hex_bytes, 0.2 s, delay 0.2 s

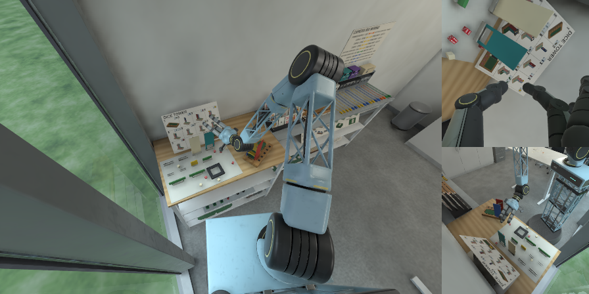R -9 836 760, -46 47 75, -63 -77 10, 29, tips 0 -27 176, 30 124 157, 0 25 178, -30 122 159. Camera 1087, 0 80 60, 100 0 0

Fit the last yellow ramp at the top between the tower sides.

8ED81281693F6E0994CF1800800800800800800800800800800800800
